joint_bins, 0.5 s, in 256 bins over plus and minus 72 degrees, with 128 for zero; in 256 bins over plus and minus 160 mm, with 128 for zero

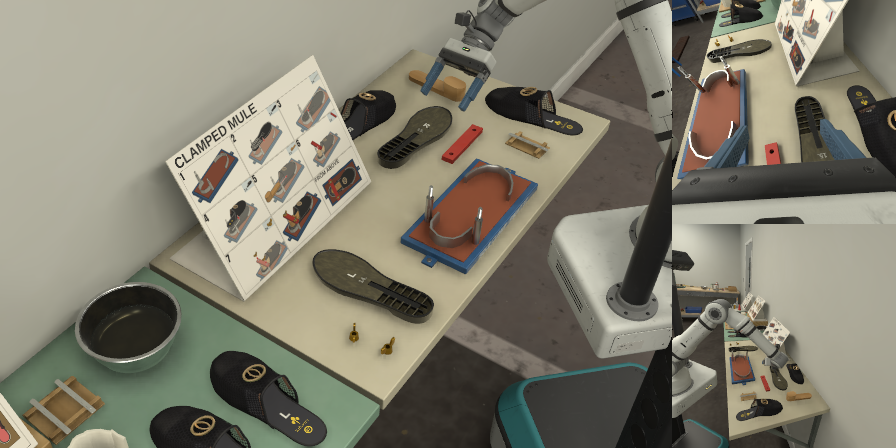R joints -22 36 97 52 76 51, 469 352 136, -50 62 -61, 81 59 -7, 92. Torso joints 474. Base. Camera -956 851 1156, 72 -13 -68, -18 -98 0

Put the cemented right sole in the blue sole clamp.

123 148 106 120 123 124 213 128 128 128 128
